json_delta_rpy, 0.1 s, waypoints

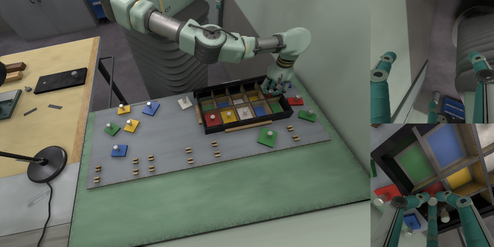R 592 46 64, 0 0 -100, -99 17 0, 14, tips 0 -15 146, 14 8 146, -13 8 146. L 264 160 353, -12 39 -92, 4 -92 -39, 142, tips 0 82 147, 71 -41 147, -71 -41 147. Base. Camera 690 -552 679, -41 33 -85, 75 65 -11

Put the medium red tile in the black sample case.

{"right": {"position": {"x": -0.1, "y": -1.3, "z": -0.6}, "rotation": {"roll": 0.1, "pitch": 0.2, "yaw": 0.1}, "grip": 0.01, "thumb": {"thumb_x": 0.0, "thumb_y": 11.1, "thumb_z": -5.6}, "index": {"index_x": -14.4, "index_y": -9.0, "index_z": -8.8}, "middle": {"middle_x": 14.2, "middle_y": -7.6, "middle_z": -8.0}}, "left": {"position": {"x": 0.0, "y": 0.5, "z": -0.1}, "rotation": {"roll": 0.3, "pitch": 0.1, "yaw": -0.3}}, "base": {"forward": 0.4, "left": -0.3, "turn_left": 0.1}}
